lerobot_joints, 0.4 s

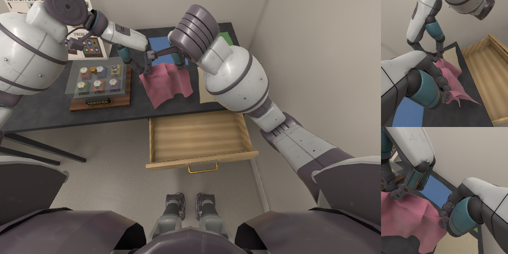R joints 43 17 -45 130 12 -106 43, 540 41 1092, 11 2 -99, 97 20 11, 0, tips 22 53 151, 29 71 154, 6 68 152. L joints 44 53 -32 121 84 -79 -24, 520 178 1089, 0 0 -100, -28 96 0, 0, tips 20 -51 152, 31 -68 155, 6 -66 152. Torso joints 565. Base. Head 0 66. Camera 92 0 1522, 41 0 -91, 0 -100 0
{"right_j1.pos": 43.3, "right_j2.pos": 17.0, "right_j3.pos": -45.1, "right_j4.pos": 129.9, "right_j5.pos": 12.5, "right_j6.pos": -106.3, "right_j7.pos": 43.2, "right_grip.pos": 0, "right_thumb_x.pos": 22.2, "right_thumb_y.pos": 52.8, "right_thumb_z.pos": 150.9, "right_index_x.pos": 29.4, "right_index_y.pos": 71.2, "right_index_z.pos": 153.8, "right_middle_x.pos": 6.3, "right_middle_y.pos": 68.0, "right_middle_z.pos": 152.4, "left_j1.pos": 43.7, "left_j2.pos": 52.7, "left_j3.pos": -31.6, "left_j4.pos": 121.5, "left_j5.pos": 84.3, "left_j6.pos": -79.3, "left_j7.pos": -23.7, "left_grip.pos": 0, "left_thumb_x.pos": 20.0, "left_thumb_y.pos": -51.3, "left_thumb_z.pos": 151.6, "left_index_x.pos": 30.8, "left_index_y.pos": -67.9, "left_index_z.pos": 154.6, "left_middle_x.pos": 6.3, "left_middle_y.pos": -65.9, "left_middle_z.pos": 152.4, "t1.pos": 564.8, "forward.pos": 0.0, "left.pos": 0.0, "turn_left.pos": 0.0, "pan.pos": 0.0, "tilt.pos": 65.9}

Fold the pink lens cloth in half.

{"right_j1.pos": 43.3, "right_j2.pos": 17.0, "right_j3.pos": -45.1, "right_j4.pos": 129.9, "right_j5.pos": 12.5, "right_j6.pos": -106.3, "right_j7.pos": 43.1, "right_grip.pos": 0, "right_thumb_x.pos": 24.0, "right_thumb_y.pos": 70.2, "right_thumb_z.pos": 143.5, "right_index_x.pos": 29.1, "right_index_y.pos": 56.1, "right_index_z.pos": 147.8, "right_middle_x.pos": 6.3, "right_middle_y.pos": 63.1, "right_middle_z.pos": 150.5, "left_j1.pos": 43.7, "left_j2.pos": 52.7, "left_j3.pos": -31.7, "left_j4.pos": 121.5, "left_j5.pos": 84.3, "left_j6.pos": -79.3, "left_j7.pos": -23.7, "left_grip.pos": 0, "left_thumb_x.pos": 24.7, "left_thumb_y.pos": -72.4, "left_thumb_z.pos": 142.8, "left_index_x.pos": 29.0, "left_index_y.pos": -51.9, "left_index_z.pos": 148.3, "left_middle_x.pos": 6.6, "left_middle_y.pos": -61.6, "left_middle_z.pos": 150.3, "t1.pos": 564.8, "forward.pos": 0.0, "left.pos": 0.0, "turn_left.pos": 0.0, "pan.pos": -0.2, "tilt.pos": 65.9}
